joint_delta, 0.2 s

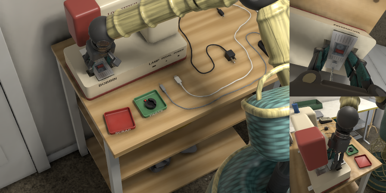R joints 137 -4 42 93 -52 -45 65, 775 166 99, 33 2 -94, -6 100 0, 57. Torso joints 456. Camera -255 462 1351, 54 -24 -81, -43 -90 -1

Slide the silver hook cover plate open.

R504502503497505494495491
